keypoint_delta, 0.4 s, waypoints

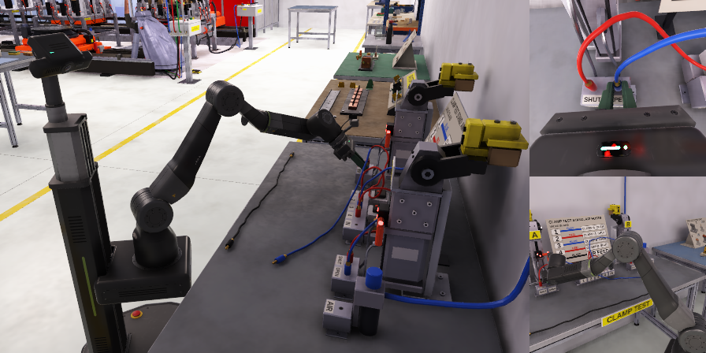R 354 632 1459, 71 69 -14, -20 0 -98, 14. Base. Camera 1548, 0 42 91, 100 1 0

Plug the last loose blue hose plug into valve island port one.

R500498501503500513498500487 B500500500
